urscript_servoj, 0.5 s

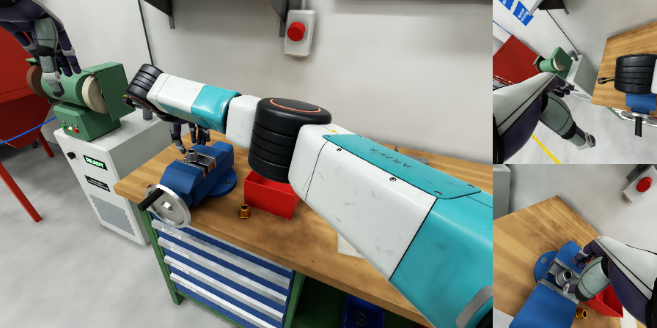R joints 84 1 -79 40 -140 87 -97, 720 -67 1091, 0 -1 -100, 70 -71 0, 40, tips 15 20 122, 21 75 123, 4 76 123, -12 75 120, -28 78 107. L joints 85 24 -44 83 47 -105 37, 626 130 1321, 0 0 -100, -100 0 0, 93, tips 15 10 122, 21 -103 119, 4 -105 123, -13 -106 119, -28 -101 98. Torso joints 521. Camera 115 -28 1446, 76 -26 -59, -32 -95 0
servoj([1.4607, 0.0207, -1.3718, 0.6998, -2.4474, 1.5250, -1.6850]) # right
rq_move(144) # right
set_thumb([0.015, 0.020, 0.122]) # right
set_index([0.021, 0.075, 0.123]) # right
set_middle([0.004, 0.076, 0.123]) # right
set_ring([-0.012, 0.075, 0.120]) # right
set_little([-0.028, 0.078, 0.107]) # right
servoj([1.4806, 0.4147, -0.7649, 1.4529, 0.8172, -1.8338, 0.6469]) # left
rq_move(0) # left
set_thumb([0.015, 0.010, 0.122]) # left
set_index([0.021, -0.103, 0.119]) # left
set_middle([0.004, -0.105, 0.123]) # left
set_ring([-0.013, -0.106, 0.119]) # left
set_little([-0.028, -0.101, 0.098]) # left
set_torso([0.521])

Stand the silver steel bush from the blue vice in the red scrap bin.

servoj([1.4238, 0.0095, -1.3911, 0.6717, -2.4574, 1.4787, -1.6676]) # right
rq_move(189) # right
set_thumb([0.015, 0.028, 0.122]) # right
set_index([0.021, 0.065, 0.123]) # right
set_middle([0.004, 0.066, 0.123]) # right
set_ring([-0.012, 0.064, 0.120]) # right
set_little([-0.028, 0.068, 0.108]) # right
